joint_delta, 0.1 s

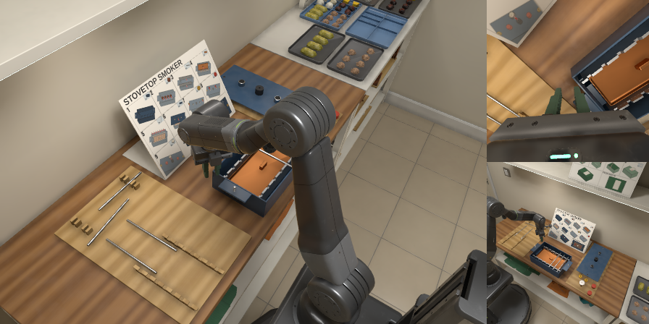R joints 10 35 85 0 60 27, 534 -150 112, -1 0 -100, -60 -80 1, 24. Torso joints 396. Base. Camera 95 477 1036, 31 -58 -75, -84 -54 7

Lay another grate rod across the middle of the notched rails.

R446519474505505622500 B500500500
